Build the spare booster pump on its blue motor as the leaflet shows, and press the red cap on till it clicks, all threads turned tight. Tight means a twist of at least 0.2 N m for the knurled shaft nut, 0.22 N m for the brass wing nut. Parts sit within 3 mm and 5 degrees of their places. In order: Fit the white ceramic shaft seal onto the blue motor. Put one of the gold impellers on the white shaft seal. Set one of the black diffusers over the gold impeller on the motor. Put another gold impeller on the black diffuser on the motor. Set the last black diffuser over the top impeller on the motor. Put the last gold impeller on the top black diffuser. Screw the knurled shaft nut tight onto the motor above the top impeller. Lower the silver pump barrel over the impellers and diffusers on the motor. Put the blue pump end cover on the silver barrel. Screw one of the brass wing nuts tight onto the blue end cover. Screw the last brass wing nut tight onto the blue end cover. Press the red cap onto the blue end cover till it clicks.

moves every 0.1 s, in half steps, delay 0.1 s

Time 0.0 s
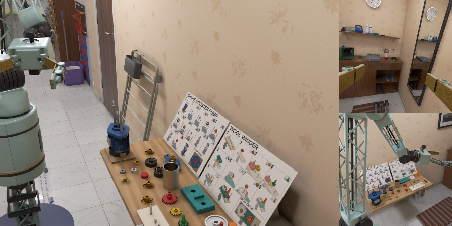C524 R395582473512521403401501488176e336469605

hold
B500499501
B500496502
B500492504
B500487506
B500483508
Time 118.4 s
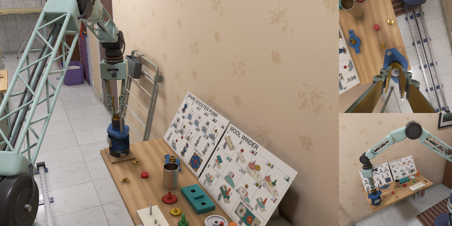C524 R436668635500600499402500518024e422530531

R499500502502566501510
R499500502500534500500
R499500502500508500500
hold
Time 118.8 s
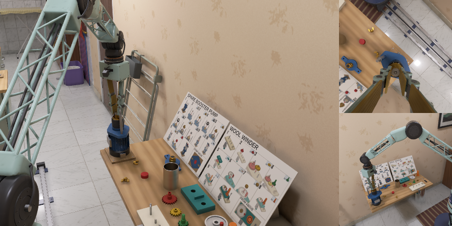C524 R436668635500600499416501554024e422530531

hold
hold
hold
hold
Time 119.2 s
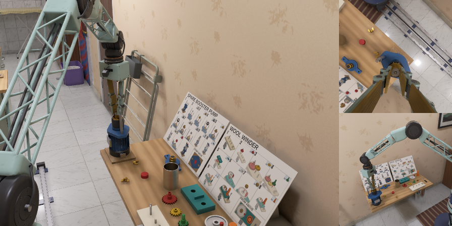C524 R436668635500600500416500554034e422530531

R501500498500484500500
R501500498500452500500
R500500500500434500500
R500500500500454500500
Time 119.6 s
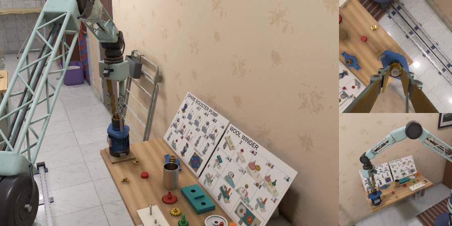C524 R436668635500600500404500527035e422530530

hold
hold
R500500500500500500482
hold
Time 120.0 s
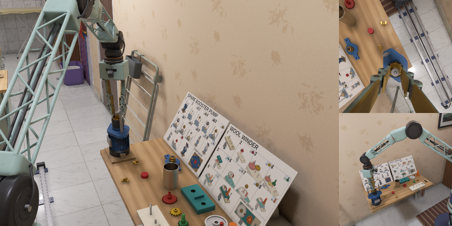C524 R436668635500600500402500520034e422530530

hold
hold
hold
hold
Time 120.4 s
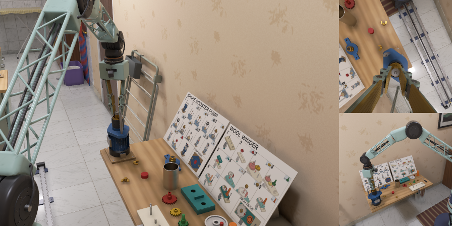C524 R436668635500600500402500520025e422530530

R499500502500534500500
R500500500500570500500
R499500502500582500500
R499500502500582500500
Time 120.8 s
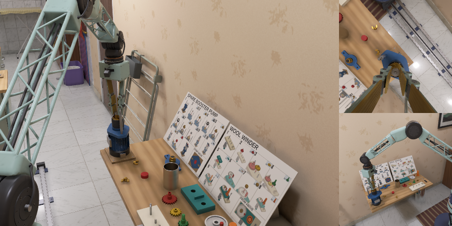C524 R436668635500600500422500563025e422530530

R499500502500580500500
R499500502500580500500
R499500502500582500500
R497500501500582500500
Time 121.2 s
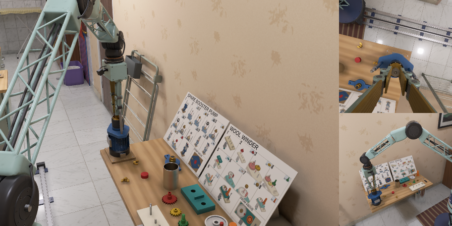C524 R436668635500600500465500594025e422530531

R497500501500582500500
R499500502500582500500
R499500502500582500500
R499500502502582501500
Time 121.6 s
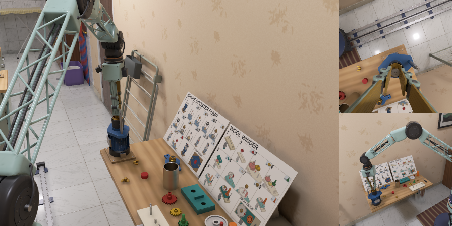C524 R436668635500600499525501597025e422530531

R500500500503582499500
R500500500503582499500
R500500500500582500500
R500500500499582502500
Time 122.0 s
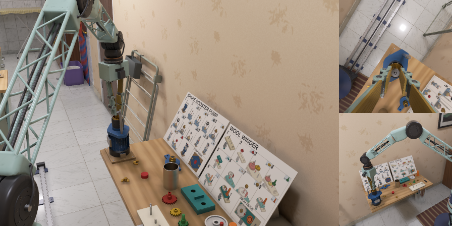C524 R436668635500600501576499565026e422529530

R500500500499582502500
R500500500500580500500
R500500500501556498500
hold
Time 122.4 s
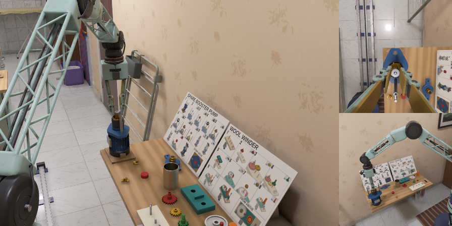C524 R436668635500600500599500517025e422530530

R498500499500504500500
hold
R500500500499500502510
R501500498499500502509
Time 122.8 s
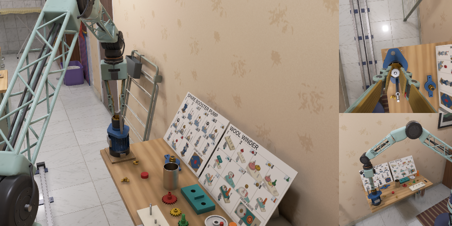C524 R436668635500600500599500515025e422530530

hold
R500500500500500500500
hold
hold
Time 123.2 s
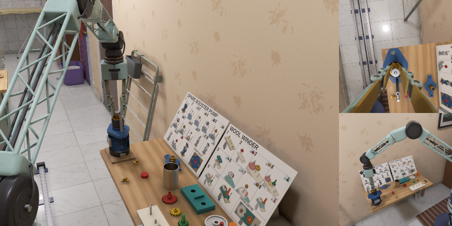C524 R436668635500600500599500515034e422530530

hold
R501478498
R505452494
R517426479506500501500
R531422464510498503540
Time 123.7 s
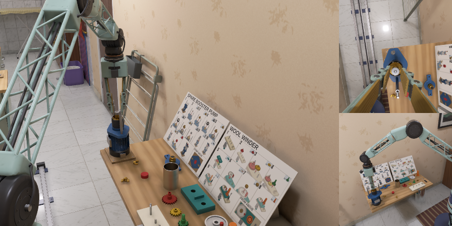C524 R437661634500600501599500515034e423524526

R551438440513498504540
R564468426517496506540
R573496417519496507540
R574510415519498507532
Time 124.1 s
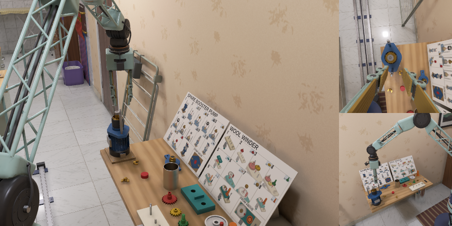C524 R448651621497599513598501518061e430506508

R570524418520498505500
R569530420520496505500
R562532426517496506500
R558534435515498505500
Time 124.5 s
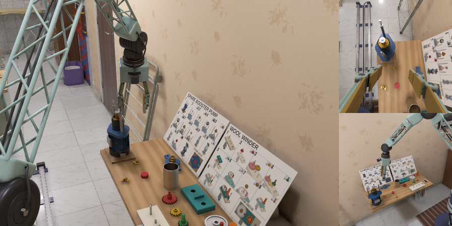C524 R463656603492595529598502520086e441498494

R550534442513498504500
R543530447513498502500
R540532453510498503500
R538532454510498503500
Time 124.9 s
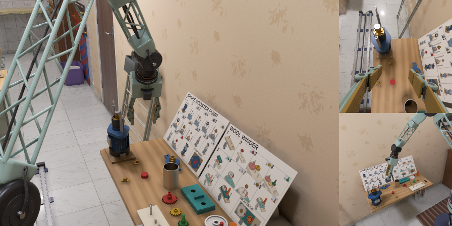C524 R473663591489591539598502522086e450497488

R540532453512498503500
R540530453513498502500
R540532453513498502500
R541534451512498503500
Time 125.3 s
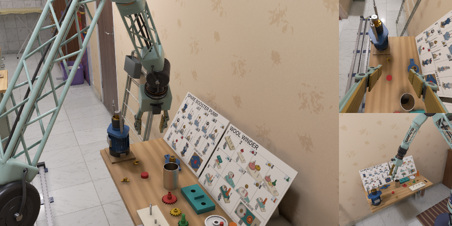C524 R483671580487586549597502523086e460498485

R545536448513498504500
R548538445514498502500
R553544441517498501500
R557550436519498502500
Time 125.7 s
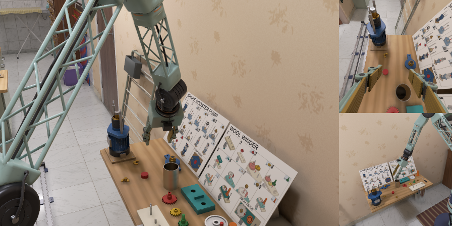C524 R492678570485581557597501525086e475504482

R559558437518498504500
R550558446518496504500
R533552467513498502500
R519542484506500501500
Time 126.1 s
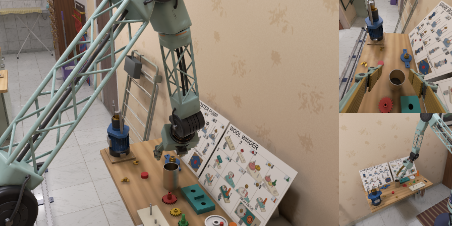C524 R504691557482572567596500527086e496516480

R506522496502500501500
hold
hold
R497500501
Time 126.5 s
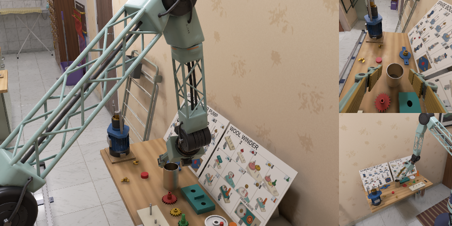C524 R505693557481571568596500527086e499519480

R499504502
R497516510
R496534518
R493548523
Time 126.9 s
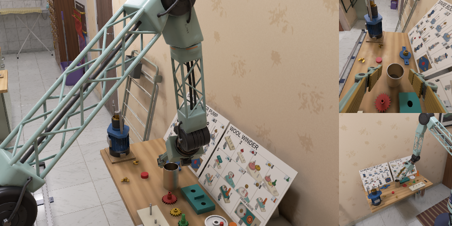C524 R504696558481571568596500527086e499522483

R494552526
R495552524
R493548523
R495534515
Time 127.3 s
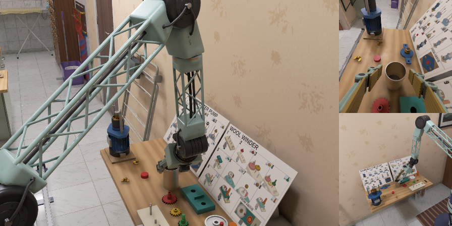C524 R503707563480571568596500527086e502532491

R497520510
hold
hold
hold
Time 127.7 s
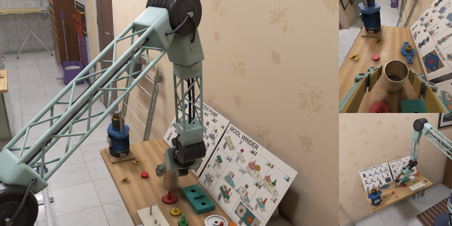C524 R502711565481571568596500527086e503535493

R500500500
hold
R500500500500500500473
hold
hold
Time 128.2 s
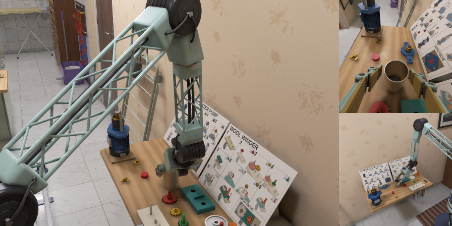C524 R502711565481571568596500527085e503535493

hold
hold
hold
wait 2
R497480507
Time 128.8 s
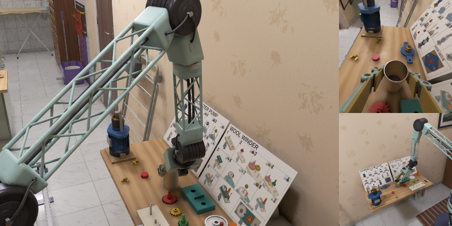C524 R502711565481571568596500527067e503535493

R491458518
R482436538
R476422555
R471418566
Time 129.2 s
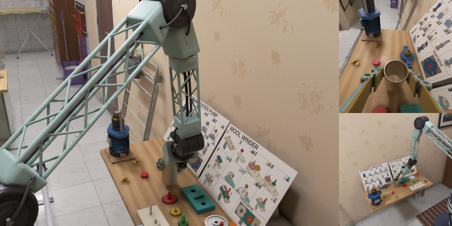C524 R500702571481571568596500527067e493525493

R470418572
R468422576504500500500
R466424575
R466424575
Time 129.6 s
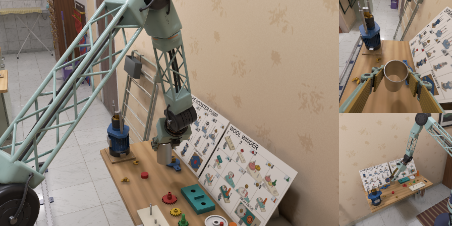C524 R493685586481572567596500527067e478514494

R467424578
R468424576
R468422576
R466426575
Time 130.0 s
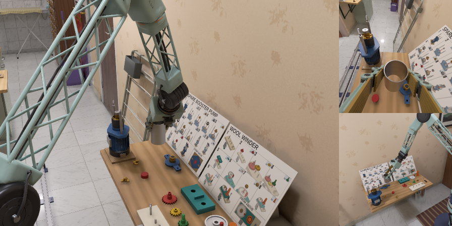C524 R486669603481572567596500527067e466508494

R461426577
R456428574
R448430571
R438436566
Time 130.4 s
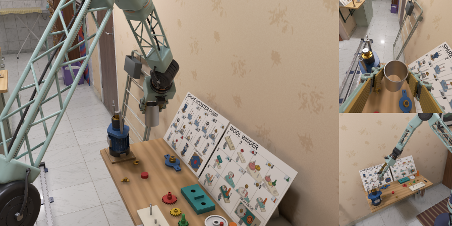C524 R476652621481572567596500527067e455503495

R426444558
R413458547
R402472533
R395490521
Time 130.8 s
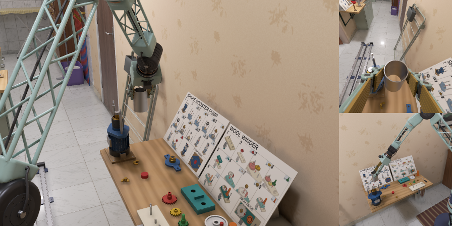C524 R461644631482571568596500527067e443500496

R395510512
R411532506
R432550503
R462550502
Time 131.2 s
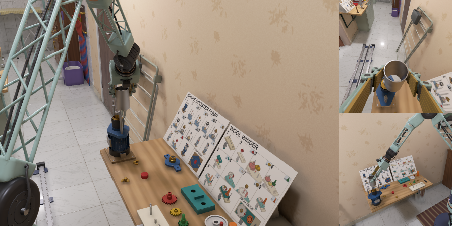C524 R440648633482571568597499526067e433501501

R485542499
R496522498
hold
hold
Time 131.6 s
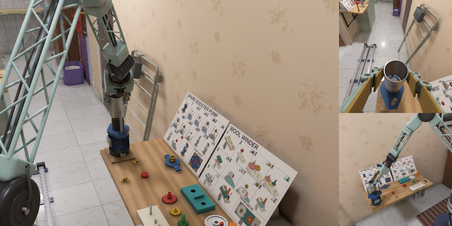C524 R436656634481570568596500527067e433504504

hold
hold
hold
R501500498
R501504498
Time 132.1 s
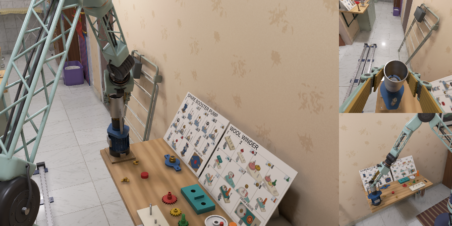C524 R436655634481571568596500527067e433504504

R501508498
R501510498
R501510498
R501508498
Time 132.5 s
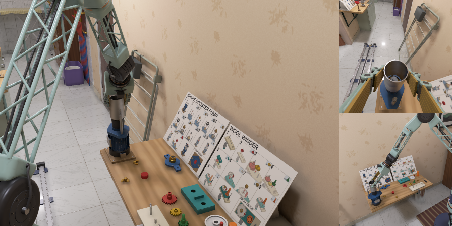C524 R437658633481571568596500527067e434505506

R498508499
R498510499
R500510500
R501510498
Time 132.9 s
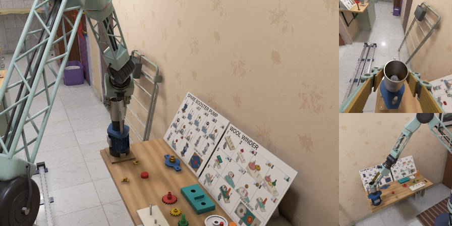C524 R436660633481571568596500527067e434506507

R501508498
R500508500
R500510500
R500510500
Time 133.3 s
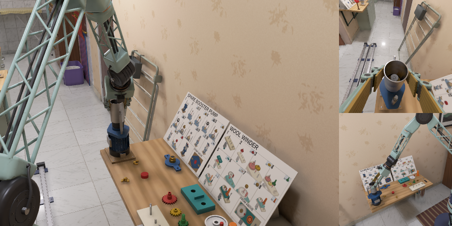C524 R436663633481571568596500527067e434508508

R499508497
R499508497
R500508500
R500510500
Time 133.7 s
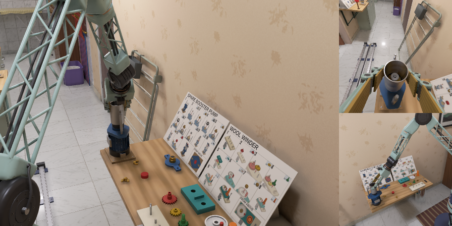C524 R436665633481571568596500527067e435509510

R501510498
R501510498
R500510500
R500508500
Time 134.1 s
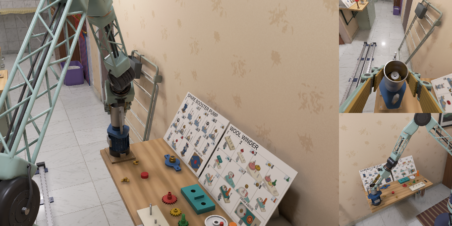C524 R436668634481571568596500527067e435511511

R501508498
R501508498
R500510500
R500510500
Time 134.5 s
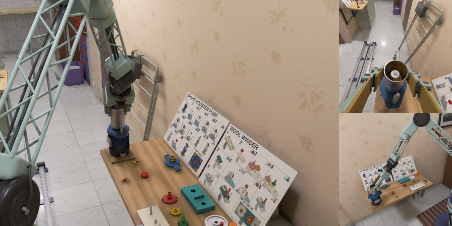C524 R437670634481571568596500527067e435512513

R498508499
R499508497
R501510498
R500510500
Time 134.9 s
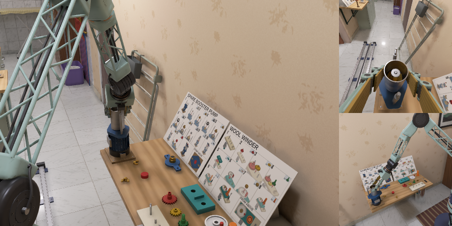C524 R436672633481571568596500527067e436514514

R500508500
R501504498498500499500
R500498500498500499500
hold
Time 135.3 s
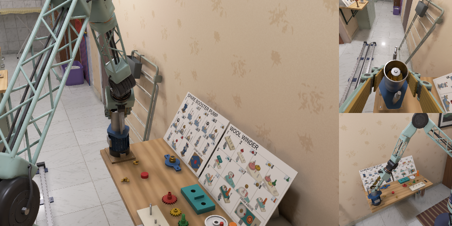C524 R436673634481571568596500527067e436514514

hold
hold
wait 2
R501500498500500500519
hold
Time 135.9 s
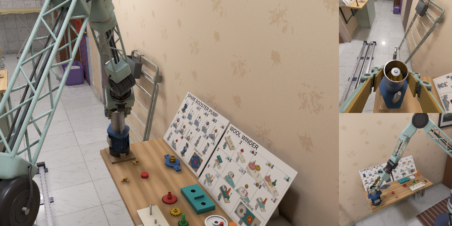C524 R436673634481571568596500527067e436514514

hold
hold
hold
hold
